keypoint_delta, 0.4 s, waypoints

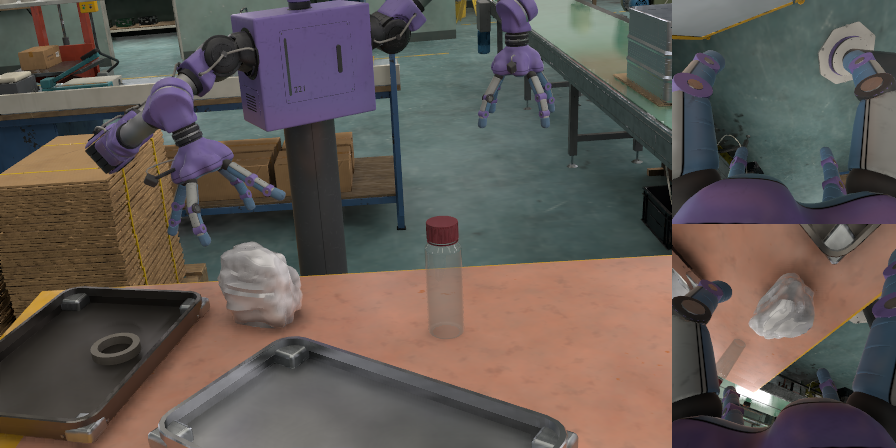R -280 566 1542, 32 94 -12, 35 0 94, 182, tips 0 -101 179, 146 0 158, 0 101 179, -141 0 162. L 432 509 2004, 0 100 0, -90 0 -44, 195, tips 0 110 179, 110 0 179, 0 -110 179, -110 0 179. Camera 1626, -3 36 93, 100 9 0

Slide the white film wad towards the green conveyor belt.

R522555501484499522509500458t500511500i501500500m500486499r496500496 L500500500
